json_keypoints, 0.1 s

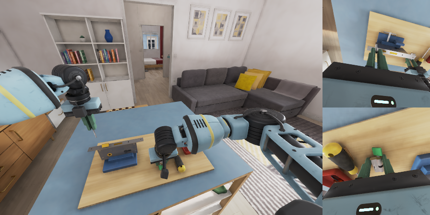R 492 -122 26, 25 -2 -97, 4 100 -1, 32. L 614 145 212, 0 0 -100, -6 -100 0, 8. Base. Camera 195 -27 508, 82 -26 -51, -30 -95 0
{"right": {"points": [462.1, -119.7, 142.6, 490.7, -148.1, 26.6, 492.9, -95.8, 26.2]}, "left": {"points": [613.8, 145.5, 331.7, 613.5, 131.4, 211.7, 615.1, 159.2, 211.7]}, "base": [0.0, 0.0, 0.000]}

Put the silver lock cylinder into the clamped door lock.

{"right": {"points": [461.7, -117.4, 162.6, 491.1, -129.7, 46.5, 491.9, -109.7, 46.3]}, "left": {"points": [613.8, 145.5, 331.7, 613.7, 135.4, 211.7, 614.8, 155.4, 211.7]}, "base": [-0.1, 0.0, 0.000]}
